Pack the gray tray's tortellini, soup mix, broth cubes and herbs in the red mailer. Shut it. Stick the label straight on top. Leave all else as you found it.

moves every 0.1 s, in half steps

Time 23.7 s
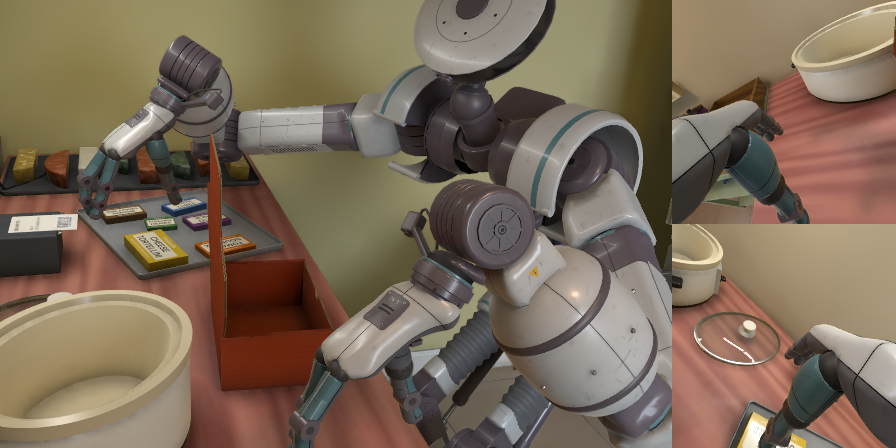C522 R421614554500600500417500444119t521486652i530630654m506630655e438616670 L515622413501600500583499556119t521513652i530370654m506370654e620644439

hold
B497501498
B489505492
B477511484
B465518476
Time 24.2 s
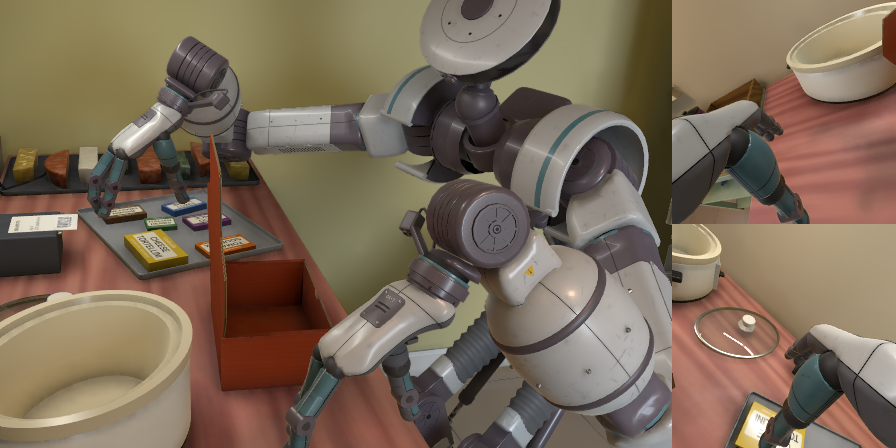C522 R423615558500600500416500445119t521486652i530630654m506630655e444616674 L514623416501600501584499555119t521513652i530370654m506370654e621644439

B455523470
B447527465
B442529461
B439531458
B439531457
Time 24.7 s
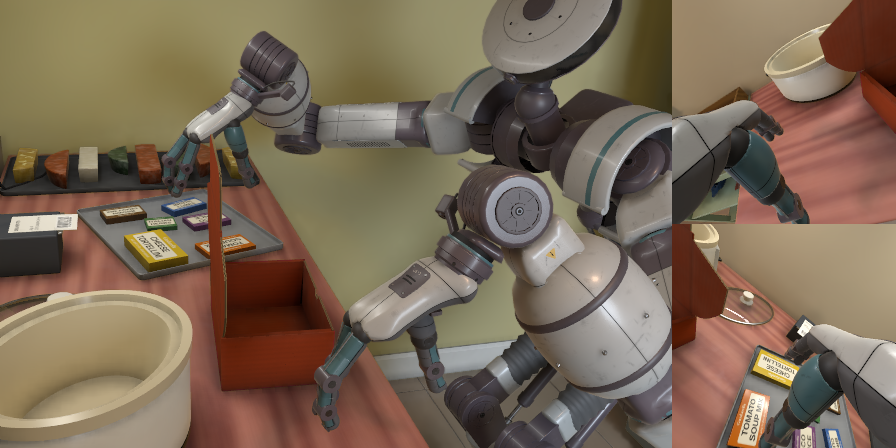C522 R449615584500600500410500456119t521486652i530630654m506630655e484616696 L522622431501600500590499544119t521513652i530370654m506370654e629644441

B441531458
B445529461
B451525466
B459520472
B469515479
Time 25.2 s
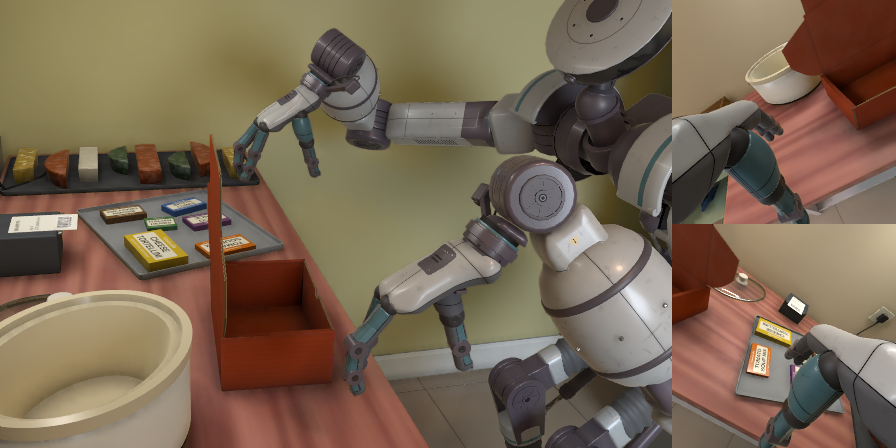C522 R480614608499600500405499469119t521486652i530630654m506630655e527616714 L532622446501600500595499531119t521513652i530370654m506370654e638644442

B481509487
hold
hold
hold
hold
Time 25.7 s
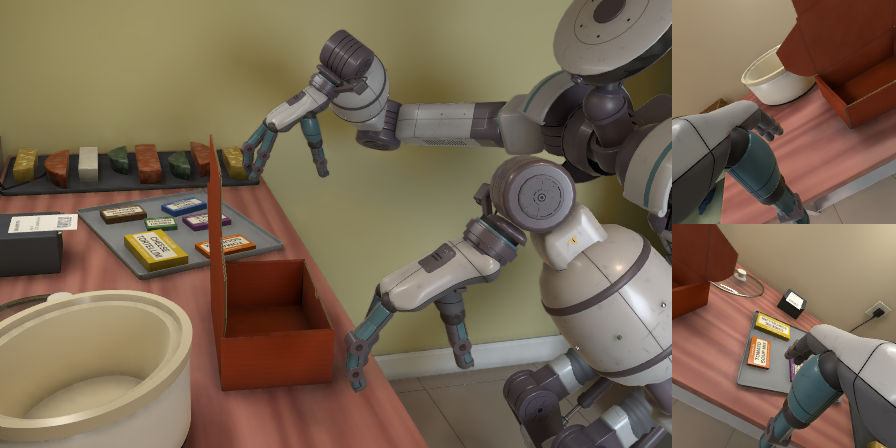C522 R482615610500600500404500471119t521486652i530630654m506630655e534616716 L531623448501600500596499529119t521513652i530370654m506370654e639644442

hold
hold
hold
hold
hold
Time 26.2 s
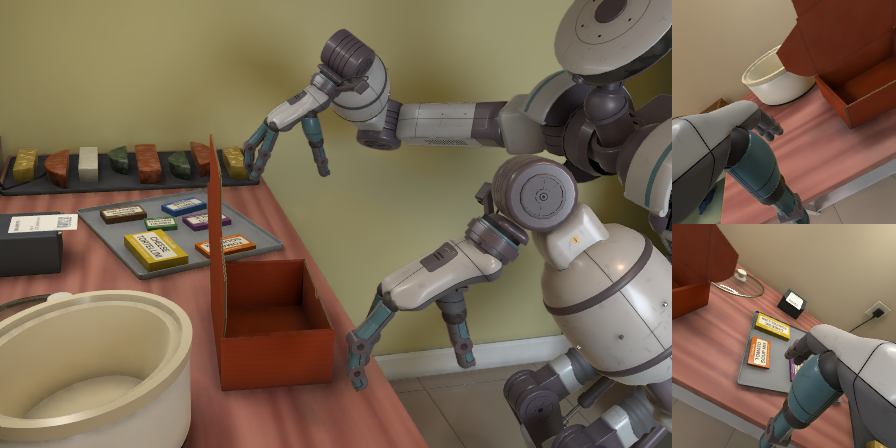C522 R483614610500600500404500471119t521486652i530630654m506630655e534616716 L532622448501600500596499530119t521513652i530370654m506370654e639644442

hold
R487502494500498500500t500502501i500498501m500498500 Lt500498501i500502501m500502500
R471506487500496500500t500505501i500495501m500494500 Lt500495501i500505501m500506500
R444512472500492500500t500508501i500492501m500491500 Lt500492501i500508501m500509500
R423518462500490500500t500510501i500491500m500490500 Lt500490501i500509500m500510500
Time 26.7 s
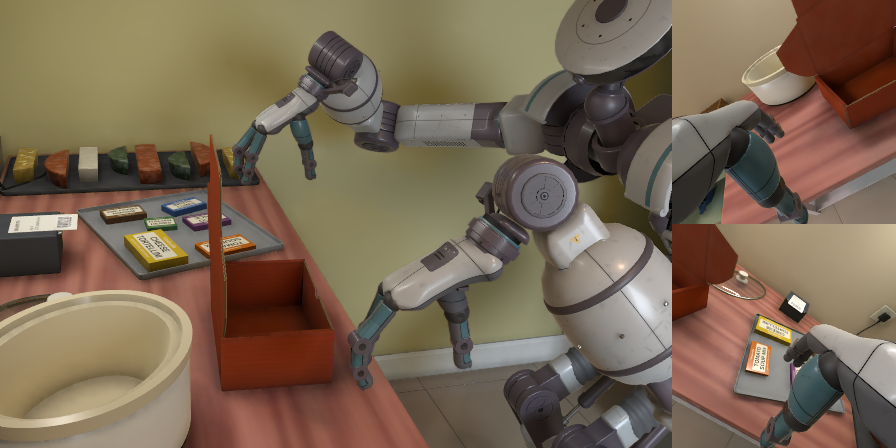C522 R476616607500600500406500467109t522493653i530622655m506623654e532617713 L532622448501600500596499530109t522507653i530378655m506377654e639644442

R408520456499488502500t500510500i500490500m500490500 Lt500490500i500510500m500510500
R404520456499488502500t500511500i500490500m500489500 Lt500489500i500510500m500511500
R403520453499488502500t500507500i500495500m500495500 Lt500489500i500510500m500511500
R403520453499488502500t500508501i500495500m500497500 Lt500489500i500511500m500511500
R403522453498486504500t500501500i500500499m500499500 Lt500489500i500511500m500511500
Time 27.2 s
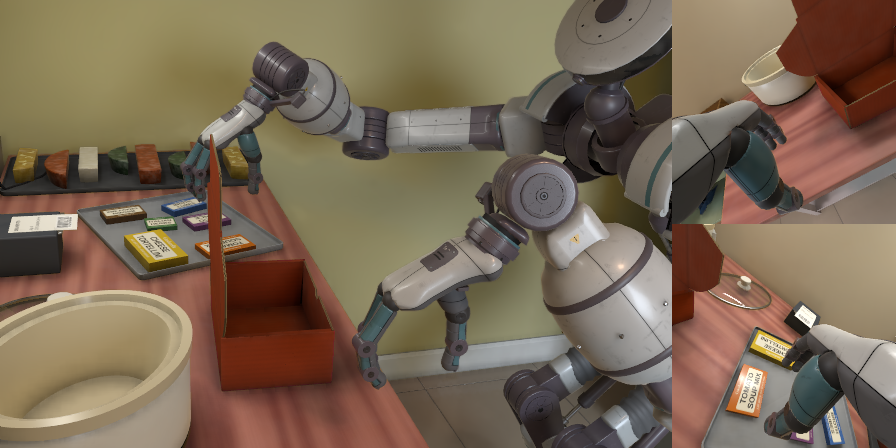C522 R451621595501600500410501457084t522507654i530611655m506612654e524618699 L532622448501600500596499530075t522490653i530395655m506394654e639644442

R401520452498486504500t500503500i500497500m500495500 Lt500490500i500510500m500510500
R401520452498488504500t500505500i500496500m500497500e473502428 Lt500495500i500504500m500502500
R403522453498488504500t501519499i500487500m500493499e473502424 Lt500502500m500501500
R408528456498488504500t500500499i500499500m500499500 Lt499500500i500502500m500502500
R416534462498490504500 Lt500498500m500501500
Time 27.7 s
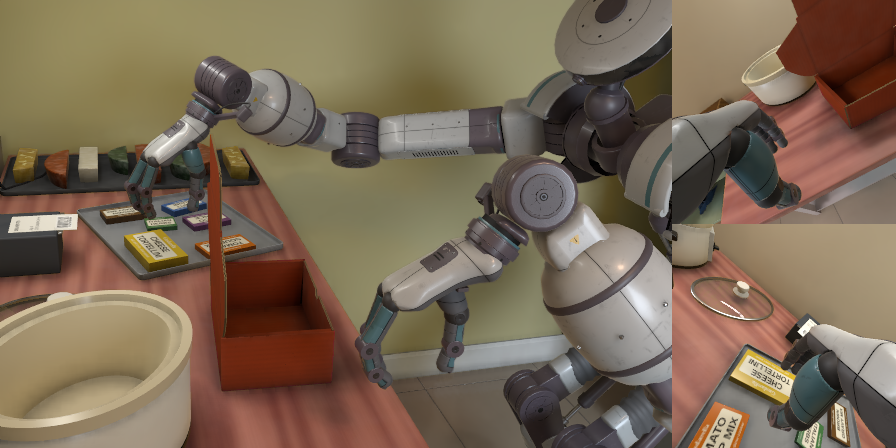C522 R427627583501600500415500447070t522516653i530604655m506607654e518618680 L532622448501600500596499530063t521485653i530402655m506401655e639644442

R442534473500494504500t499490500 Lt501486499i500509499m500504499
R469530486500496504500 Lt500499500i500501500m500501500
R491518496 Lt500498500i500501500m500502500
R497506501 Lt499504500i500496500m500500501
hold
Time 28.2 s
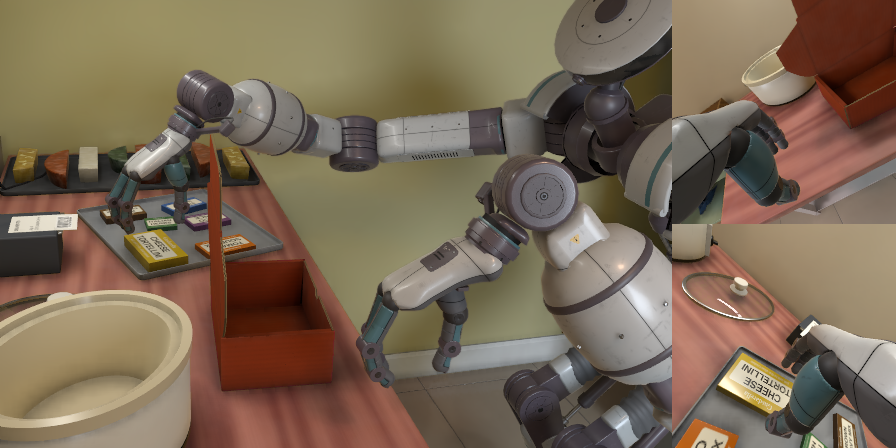C522 R421632581499600500417499445079t521508653i530608655m506608654e516618674 L532622448501600500596499529056t522480653i530404654m506403655e639644442

Lt500502500
Lt500501500
R503504495
R506508487
R507518479
R508530477498502499500
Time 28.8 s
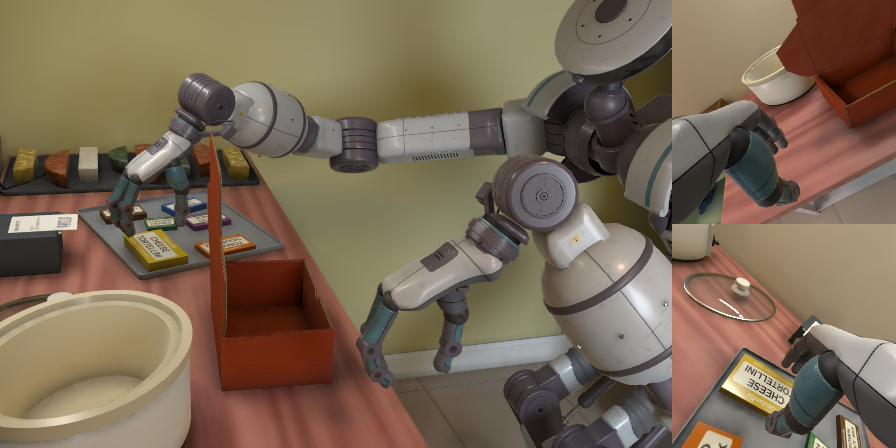C522 R422634578498600500417498445079t521508653i530608655m506608654e516619674 L532622448501600500596499530058t521481653i530403654m506403655e639644442

R507542481
R504544491
R501538498
R502530501
R500522500
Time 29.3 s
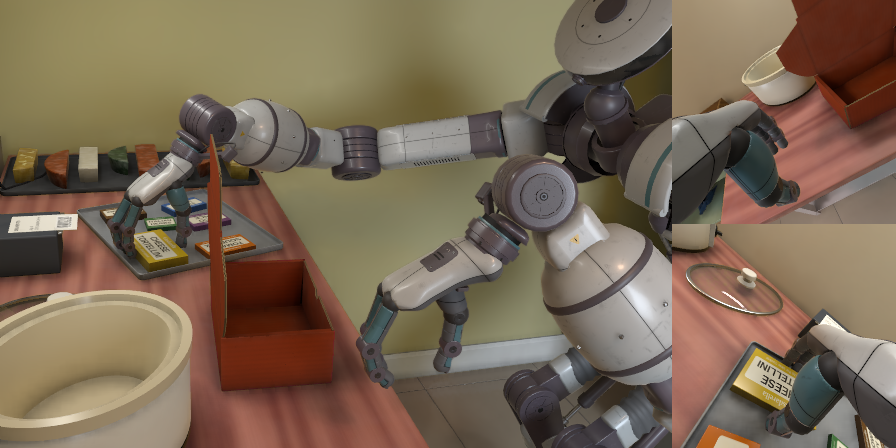C522 R423643576499600499416498445079t521508653i530608655m506608654e517624674 L532622448501600500596499529058t521481653i530403654m506403655e639644442

hold
hold
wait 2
Rt500503500i500498500m500498500
Rt500507500i500495500m500495500
Rt500510500i500491500m500491500
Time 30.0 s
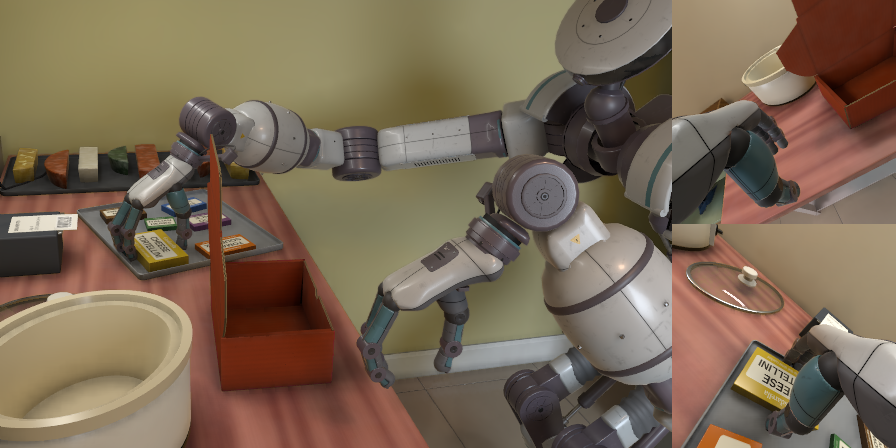C522 R423644576499600499416499445079t521508653i530607655m506607654e517624673 L532622448501600500596499530058t521481653i530403654m506403655e639644442

R500506500500500500500t500513500i500499500m500489500
Rt500502500i500501500m500501500
Rt501506500i500498500m500502500
Rt501509500i500495500m500500499
hold
Rt501510500i500494500m500496500
Ri500494500m500496500
Rt501510500
R498498499t500511500i500494500
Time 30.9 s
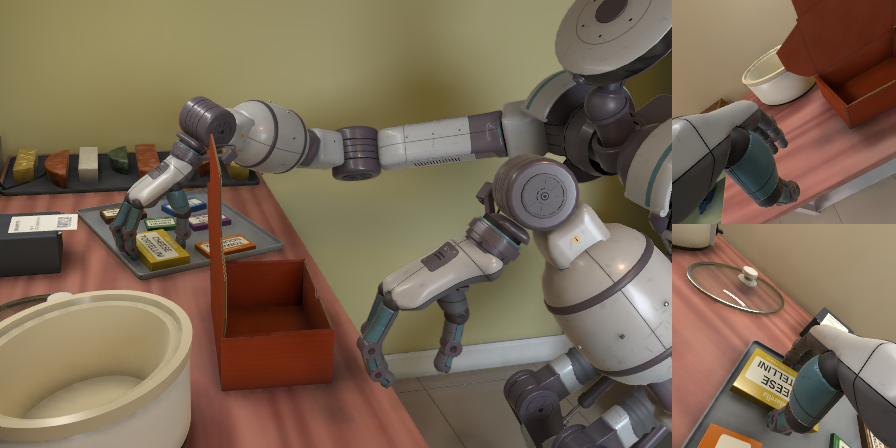C522 R423644576500600499416499445071t521512653i530602655m506603654e517624673 L532622448501600500596499530058t521481653i530403654m506403655e639644442

R498486499
R500464500
R506442501e494480495
R532428502500504500500
R561428502500508500500
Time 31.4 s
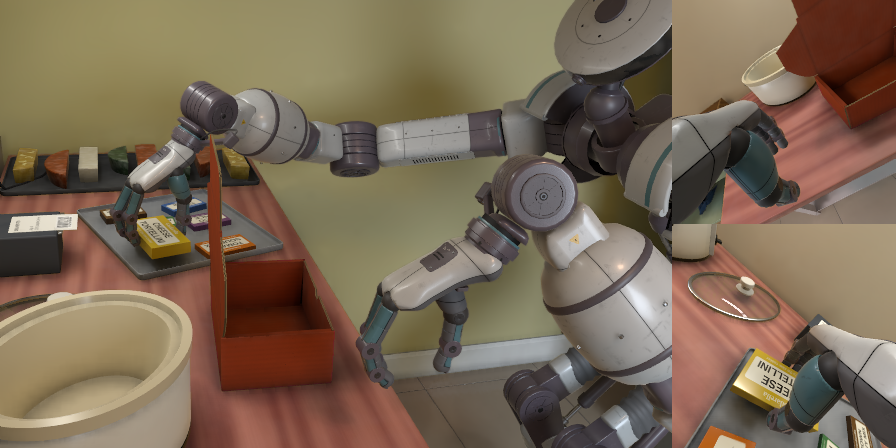C522 R425635576499600499416499446070t521513654i530603655m506603654e517621673 L532622448501600500596499530058t521481653i530403654m506403655e639644442

R586440504502512501500
R601458505500516500500
R609470506501516498500e512506536
R609472506501516498500e509504528
R609470502501516498500e506500520
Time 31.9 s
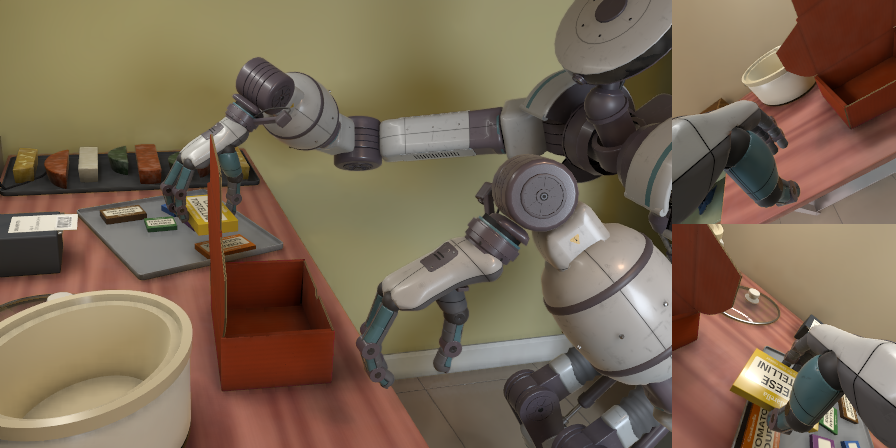C522 R447624577498600499410498456070t521513654i530603655m506603654e519620683 L532622448501600500596499529058t521481653i530403654m506403655e640644442

R608472499501516498500e503498512
R607472483502516496500
R601474463502518496500
R580480431502520496500e474454446
R555488409501520498500e467422437
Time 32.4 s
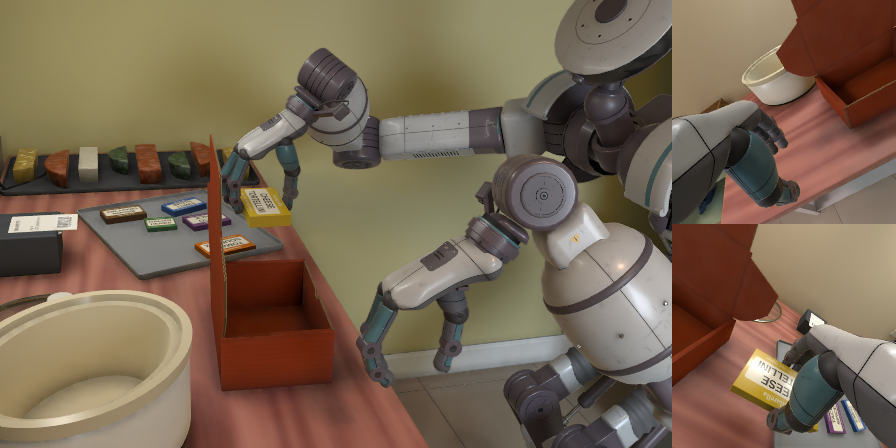C522 R473618573498600499405498470070t521513654i530603655m506603654e517617680 L532622448501600500596499530058t521481653i530403654m506403655e639644442

R531494393501518498500e467406423
R518498389501516498500e473428406
R512498389501516498500e479434398
R512500387500516500500e485432398
R510498388499516502500e491432395
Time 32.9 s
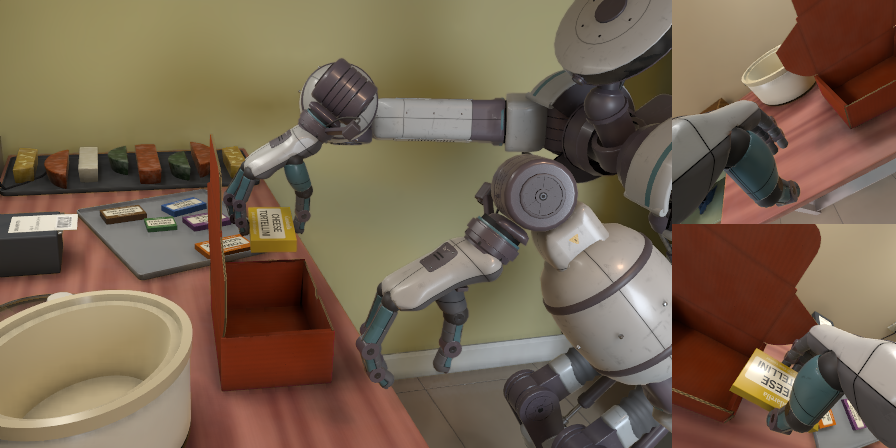C522 R480617543499600500401499487070t521513654i530603655m506603654e511597657 L532622448501600500596499530058t521481653i530403654m506403655e639644442

R512500389499514502500e497450391
R512500389500514500500e504448392
R510500388498516499500e511450386
R509498390497516501500e518438389
R509500399499514502500e522454394
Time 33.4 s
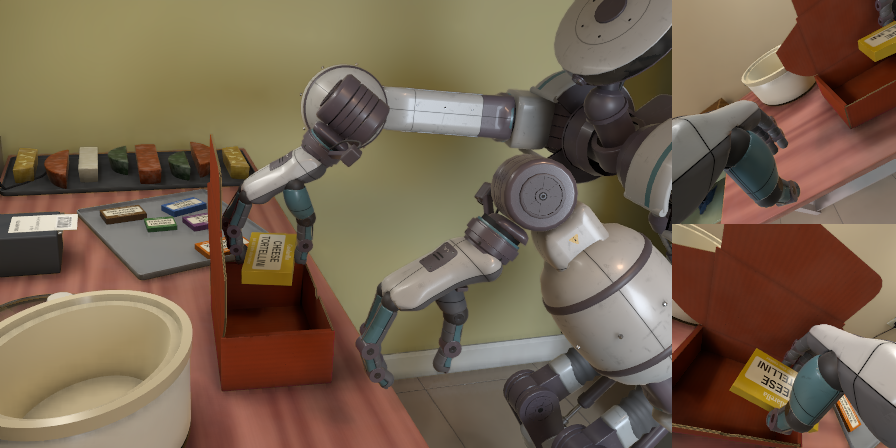C522 R482617517500600500400500500070t521513654i530603655m506603654e512584628 L532622448501600500596499530058t521481653i530403654m506403655e639644442

R507498422499510502500
R506500450499506502500
R501500478
R500498496
R500498500
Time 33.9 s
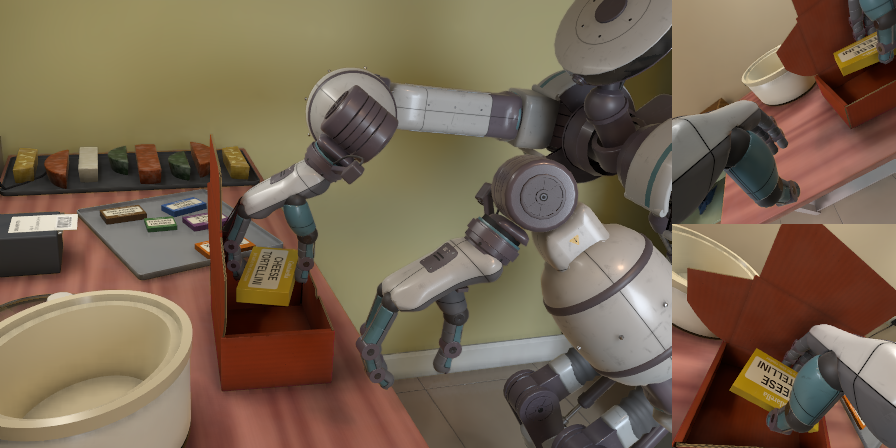C522 R484617503499600501400499506070t521513654i530603655m506603654e516580616 L532622448501600500596499529058t521481653i530403654m506403655e639644442

R500498500498500499500
hold
R500508500
R500524500500498500500
R498552499
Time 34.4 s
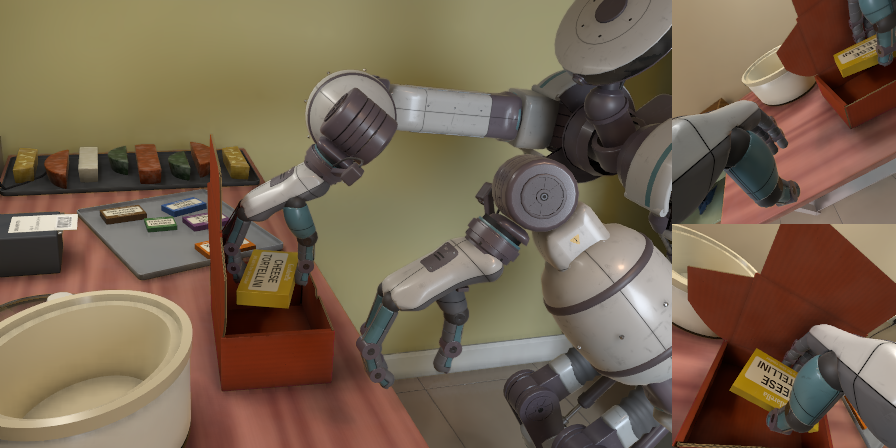C522 R484619503499600500400499506070t521513654i530603655m506603654e515581616 L532622448501600500596499530058t521481653i530403654m506403655e639644442

R497580501500498500500
R500596500
R500592500
R502572501
R502546501
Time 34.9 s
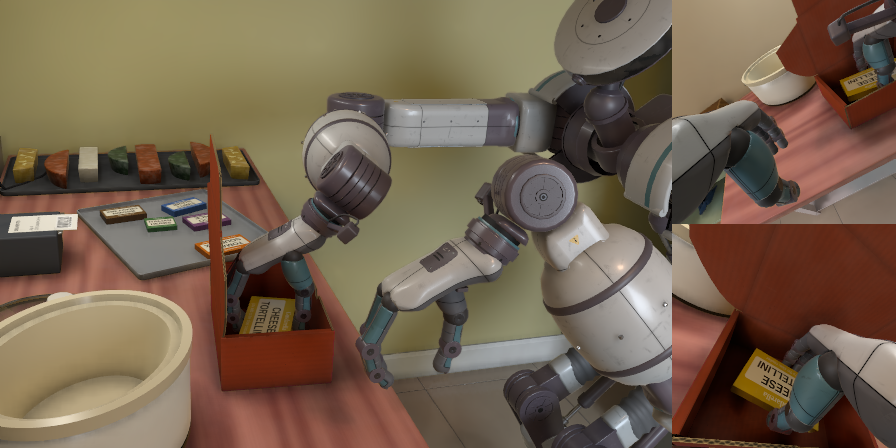C522 R483641503499600500400499505070t521513654i530603655m506603654e515592617 L532622448501600500596499530058t521481653i530403654m506403655e639644442

R502524501
R500508500
hold
hold
hold
R500500500
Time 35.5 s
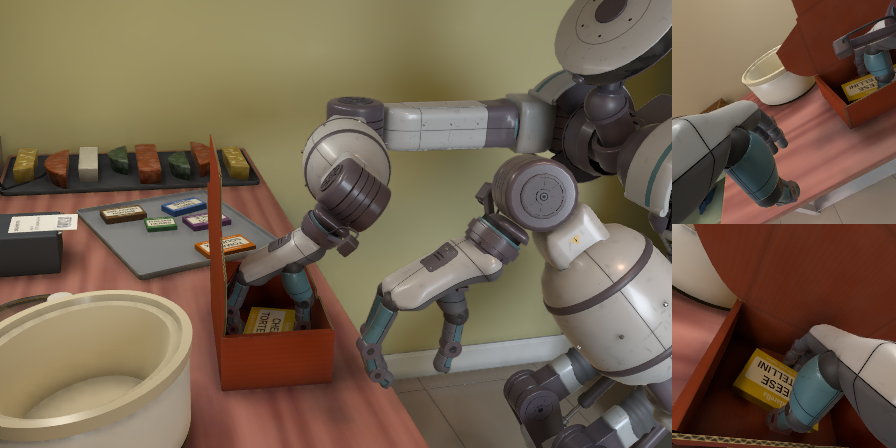C522 R483644503499600500400499505070t521513654i530603655m506603654e515594617 L532622448501600500596499530058t521481653i530403654m506403655e639644442

R500502500
R500504500
R500508500
R500498500
hold
